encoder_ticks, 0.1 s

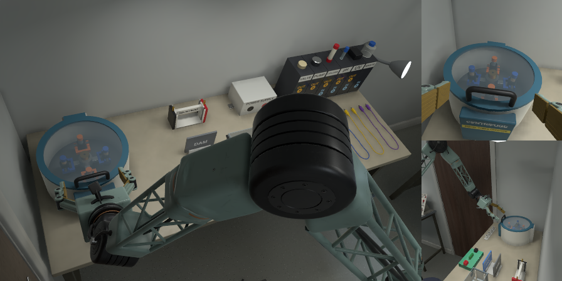R joints -60 41 114 -101 46 150, 659 606 1045, 82 1 -57, 0 -100 -1, 150. Torso joints 156. Base. Camera 95 651 1997, 50 -36 -79, -39 -91 16
1368,2513,3346,901,2569,3752,150,156,0,0,2048

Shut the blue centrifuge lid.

1338,2479,3365,949,2580,3725,150,156,0,0,2048
